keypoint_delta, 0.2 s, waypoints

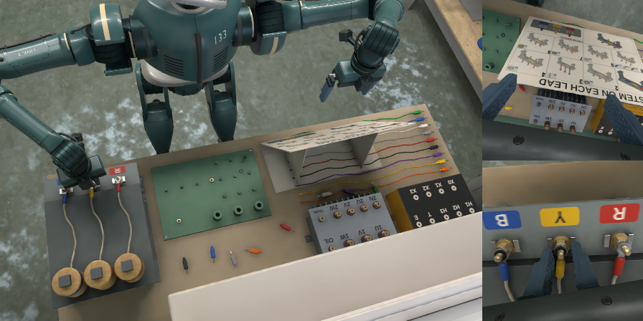R -315 1076 358, 0 100 1, 91 0 42, 23. L 366 806 543, 0 100 0, 97 0 25, 110. Base. Camera 1987, 11 92 38, 99 -11 0

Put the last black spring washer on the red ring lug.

R500495500495500498505500502 L500500500 B500500500
